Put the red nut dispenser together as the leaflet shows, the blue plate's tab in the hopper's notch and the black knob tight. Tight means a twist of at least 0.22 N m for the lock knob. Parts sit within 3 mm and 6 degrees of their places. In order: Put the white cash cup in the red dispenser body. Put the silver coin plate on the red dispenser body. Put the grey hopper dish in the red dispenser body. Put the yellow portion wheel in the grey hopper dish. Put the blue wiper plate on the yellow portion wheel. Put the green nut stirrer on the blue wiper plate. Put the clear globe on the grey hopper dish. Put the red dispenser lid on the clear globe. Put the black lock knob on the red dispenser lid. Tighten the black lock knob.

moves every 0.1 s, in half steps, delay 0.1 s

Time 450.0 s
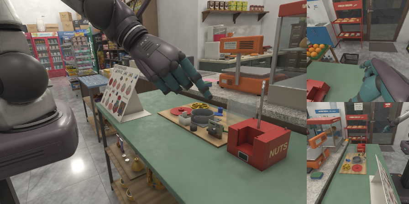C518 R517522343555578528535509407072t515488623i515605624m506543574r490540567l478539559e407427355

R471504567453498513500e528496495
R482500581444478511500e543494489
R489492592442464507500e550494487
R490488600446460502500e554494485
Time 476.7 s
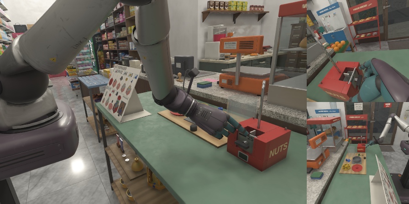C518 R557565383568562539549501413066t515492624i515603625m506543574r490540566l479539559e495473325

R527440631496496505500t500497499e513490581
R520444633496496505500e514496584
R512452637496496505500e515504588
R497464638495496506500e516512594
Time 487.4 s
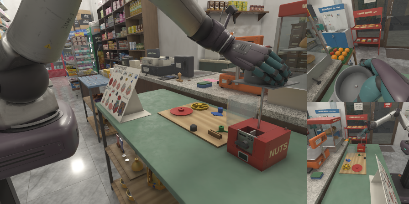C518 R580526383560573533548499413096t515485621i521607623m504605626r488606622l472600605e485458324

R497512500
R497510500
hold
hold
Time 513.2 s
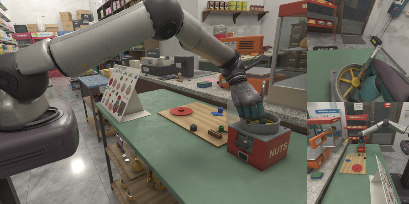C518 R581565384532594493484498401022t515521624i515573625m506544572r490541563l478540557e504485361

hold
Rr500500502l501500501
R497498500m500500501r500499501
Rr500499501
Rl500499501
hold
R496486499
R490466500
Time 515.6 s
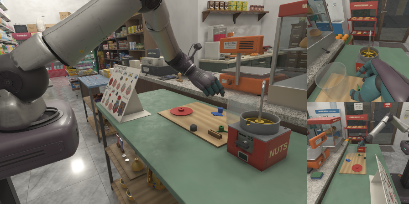C518 R562553433556578528544501410024t514520624i515575625m506543574r490540566l479539560e495470371

R540558621512460482500
R541560620512462482500
R542570610511468483500
R543584593510476488500
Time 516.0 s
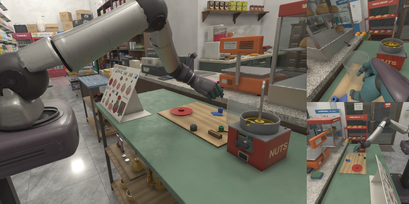C518 R569562455555570545562501422024t514520624i515575625m506543574r490540566l479539560e498481381

R539588569506484492500
R534580544
R524556525
R514532509
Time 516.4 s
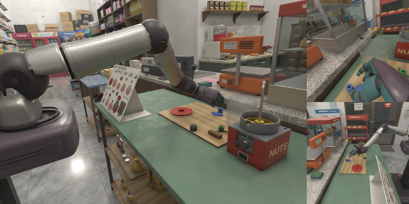C518 R575576469553566553571500429024t514520624i515575625m506543574r490540566l479539560e498496390

hold
hold
hold
hold
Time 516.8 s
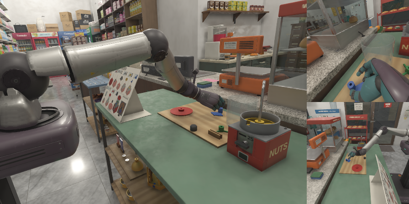C518 R577580470554565554571500429024t514520624i515575625m506543574r490540566l479539560e498501392

hold
hold
R501498496
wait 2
R507510504
R514524511t501502500i500499500
R519534518t501506499i501495499m500500499r500500499l500501499
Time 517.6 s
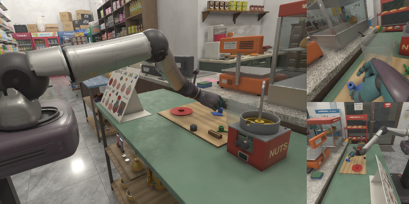C518 R577580470554565554571500429024t514520624i515575625m506543574r490540566l479539560e498501392

R519536518t500501500i500499500m499500500r500500501l500501500
R518530515501500498500t500504499i500496499m500500499r500500499l500500499
R515526513t500503500i500497500m500500501r500500501l501500500
R511516509i500496500
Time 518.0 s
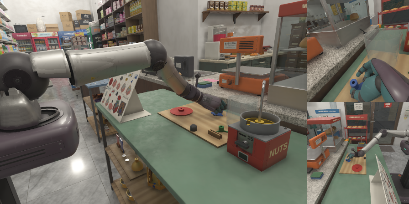C518 R580586473554565554571500429020t515523624i515572625m506543574r490540566l478539559e497509396

R505508504500500500500
Rt500503501i500497501
Ri500496500
Rt500503500i500496500
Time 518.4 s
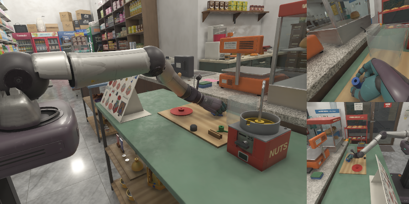C518 R582588475554565554571500429015t515526624i516568625m506543574r490540566l479539559e496513398

Rt500505500i500494500
Rt500505500
Rt500501500i500499500
Rt500508497i501492497m500500498r500500498l500500499
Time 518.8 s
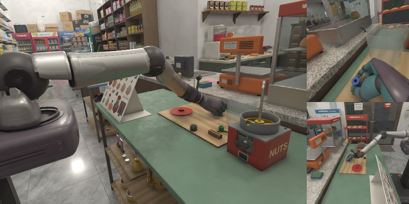C518 R582588475554565554571500429010t515529625i516564626m506543574r490540566l479539559e496513398

R500496497t501516494i502484494m500500497r500500497l500500497
R500486497t502521492i503480492
R500472497m500500497r500500497
R500454497t501521493i503481493m500500497r500500497l501500498
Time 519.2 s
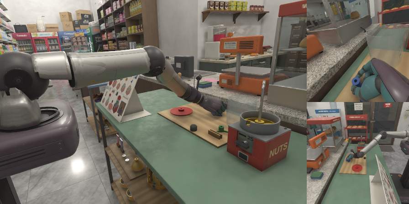C518 R582588475554565554571500429008t516531624i515563625m506544572r490540564l479539557e496513398

R498440499m500500497l501501498
R498440499m500500497r500500497l500501498
R498444499t502521493m500500497r500500497l500500498
R498464496
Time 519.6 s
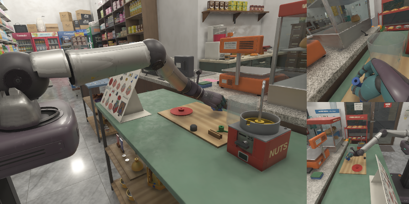C518 R582580475554565554571500429007t515531624i515562625m507544569r490540561l479540555e496507396

Rm500500497r500501497l500501498
hold
Rm500500497l500501498
hold
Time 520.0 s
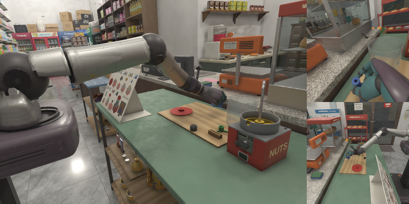C518 R582576475554565554571500429007t515531624i515562625m507544565r491541557l479541552e497504396

Rm500501498r499501499l500501499
R499484494
R500460487
R499426476r500502499
R500396466500502500500
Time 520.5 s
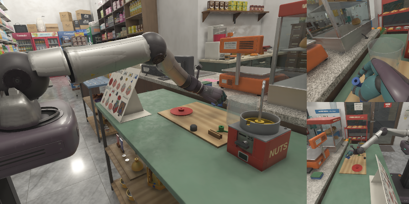C518 R582574474554565554571500429008t515531624i515562625m507545563r490542556l478542551e497502395

R499374455
R497368443499502502500e502404434
R497372428499502502500e500404422
R497384409
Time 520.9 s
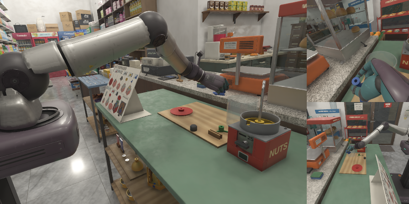C518 R582556468554565553570500429008t515531624i515562625m507545563r490543556l478542551e498488387

R498400392499502502500
R499418379499504502500
R499432369
R497440365499504502500
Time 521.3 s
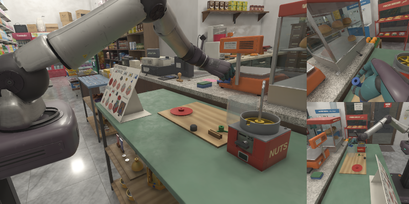C518 R582539452555566552569500428008t515531624i515562625m507545563r490543556l478542551e497472372

R497442362499504502500
R497444362499504502500
R497444360499504502500e456438406
R497448360499504502500
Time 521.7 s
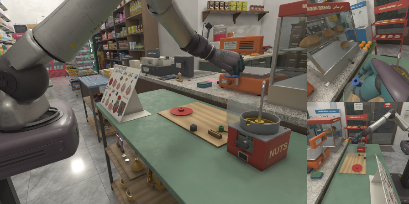C518 R582529431555566550567500426008t515531624i515562625m507545563r490543556l478542551e491460356

R498454358
R496464357499502502500
R496480357
R496492357
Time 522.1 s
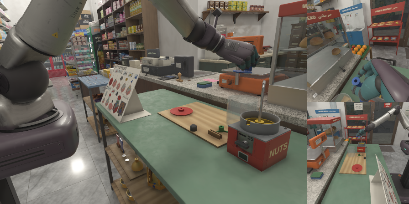C518 R581522408556567549566500425008t515531624i515562625m507545563r490543556l478542551e482450341

R497506375e460482441
R497516404e476494454
R497520441
R499514470
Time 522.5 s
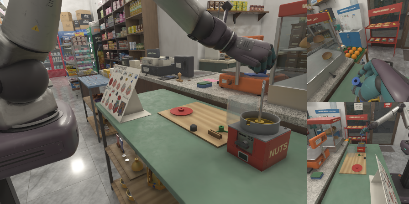C518 R581522387556567549566500425008t515531624i515562625m507545563r490543556l478542551e475446331

hold
hold
hold
hold
hold
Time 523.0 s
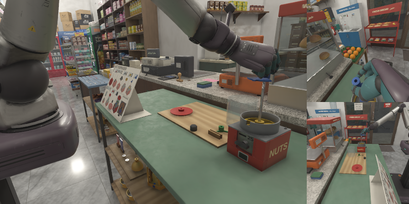C518 R581524383556567549566500425008t515531624i515562625m507545563r490543556l478542551e474446329

R497498500
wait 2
R497500500
R497504500
R498510499
R498514499
R498514499
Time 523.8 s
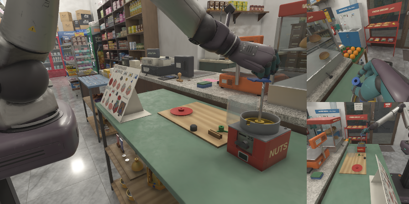C518 R581525384556567549566500425008t515531624i515562625m507545563r490543556l478542551e475447329

R497514500
R497512500
R498514499
R498514499
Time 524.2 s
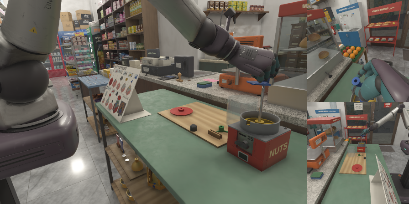C518 R581527384556567549566500425008t515531624i515562625m507545563r490543556l478542551e476448329

R498514499
R498514499
R498514499
R498514499
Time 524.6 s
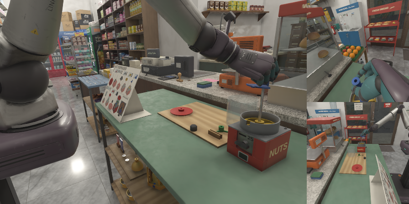C518 R581530384556567549566500425008t515531624i515562625m507545563r490543556l478542551e477449329

R498514499
R498514499
R498514499
R498512499
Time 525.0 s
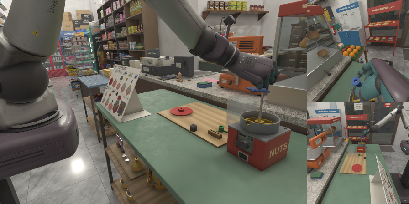C518 R581532384556567549566500425008t515531624i515562625m507545563r490543556l478542551e479450329

hold
hold
hold
hold
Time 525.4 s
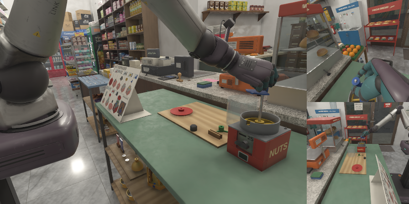C518 R581534384556567549566500425008t515531624i515562625m507545563r490543556l478542551e480451329

R498524499
R498552499
R498584499e547554487
R498598499e554566485
R497592500500498500500
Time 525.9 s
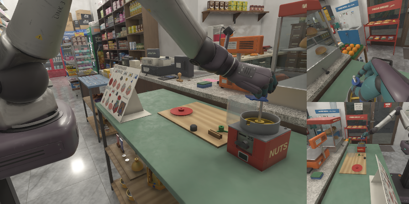C518 R581540384556567549566500425008t515531624i515562625m507545563r490543556l478542551e483455328

R497576500
R497548500
hold
hold
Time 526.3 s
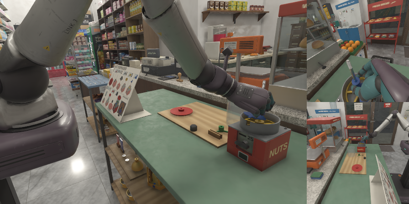C518 R581554384555568549567500425008t515531624i515562625m507545563r490543556l478542551e490464326

hold
hold
R498500499
R498502499499500502500
R498504499
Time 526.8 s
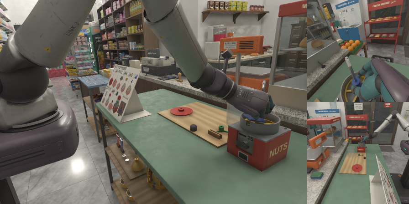C518 R581555384555568549567500426008t515531624i515562625m507545563r490543556l478542551e490465326

R497508500
R499510502497500500500
R499512502
R498512499
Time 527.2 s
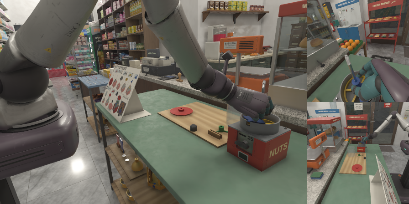C518 R581556384555568548567500426008t515531624i515562625m507545563r490543556l478542551e491465327

R498512499
R498512499
R498512499
hold
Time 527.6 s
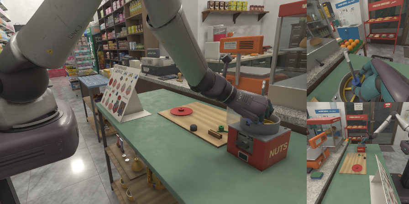C518 R581559384555569548567499426008t515531624i515562625m507545563r490543556l478542551e492467327

R498506499
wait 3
R497502500t500511497i502490497
Rt499500500i500499500
R497500500t500498500i500502500
R496498499t500496500i500504500
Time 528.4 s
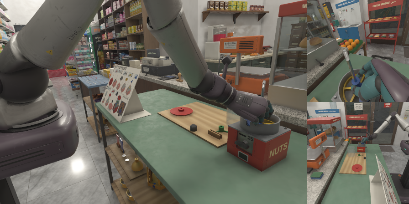C518 R581559383555568548567499425009t516530624i516563625m507545563r490543556l478542551e493467327

R483490486t500493500i500507500m500500502r500499502l500499501
R466476475i500508500m500499507r500496504l501497503
R448456475499498502500t499496500i499505500m500499508r500499505l500499504
R440442492496494505500t499497500i499504500m500499507r500499503l500499503e446436489
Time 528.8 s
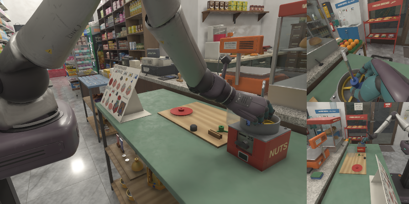C518 R579558382555569548567499425018t516524624i515570625m507544565r490542557l478541552e491465326

R440448538492488509500i500502500m500500505r500500506l500499506e459442518
R447464583488482511500m500500502
R453480620486478514500t500499500m500500502r500499505
R456488635484476516500r500500502
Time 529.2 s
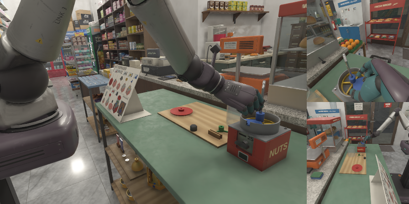C518 R570551385550572548570499429022t515521624i515573625m507544573r490540564l478539558e484456327

R457502633484478516500e517496577
R458522626486480514500e529516571
R468562598490486510500e550546559
R481598570e562570551
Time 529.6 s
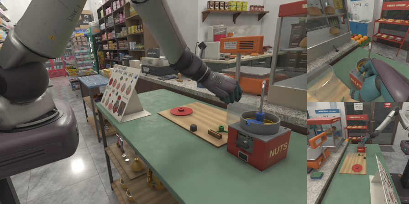C518 R563551407537580547579500438023t515521624i515573625m507543574r490540566l478539559e486455339

R496620546e570590545
R506624536500498500500e565598541
R510606529e553588536
R511582522e538572529
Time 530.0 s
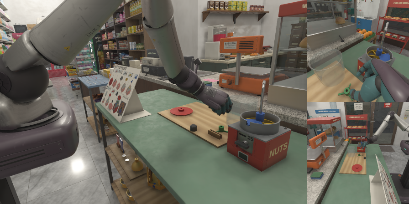C518 R561568417533582546581500441023t515521624i515573625m507543574r490540566l478539559e496467347

R505548512
hold
R500506500
hold
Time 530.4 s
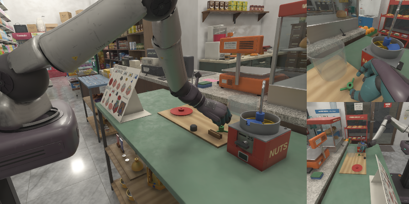C518 R563579420533582546581500441023t515521624i515573625m507543574r490540566l478539559e501476351

hold
R503514505
R508530512
R512542517t500505500i500496500
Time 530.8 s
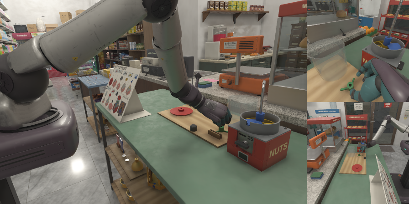C518 R563580420534582546581500442023t515521624i515573625m507543574r490540566l478539559e501476351

R512544517t500502500i500498500
R510540516501500498500t500506499i500495499r500500499
R508532512t500503500i500497500r500500501
R506520508t500504500
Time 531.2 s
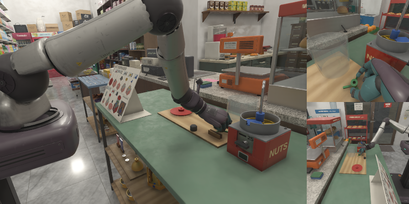C518 R565587423534582547581500442017t515525624i515570625m507543574r490540565l478539559e504483355

R502510504500500500500i500498501r500500501
Rt500503500i500497500
Rt500503500i500496500
Rt500504500i500496500
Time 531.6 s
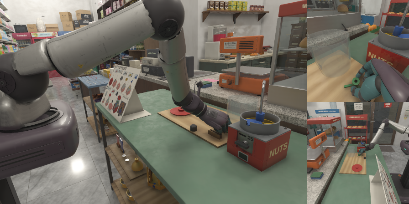C518 R566589424534582547581500442012t515528624i515567625m507543574r490540567l478539559e505485356

Ri500496500
Rt499503500i500496500
Rt500499500i500499500
Rt500507498i501493498r500500499l501500499
R500496500t501515495i502485495m500500497r500500497l501500497
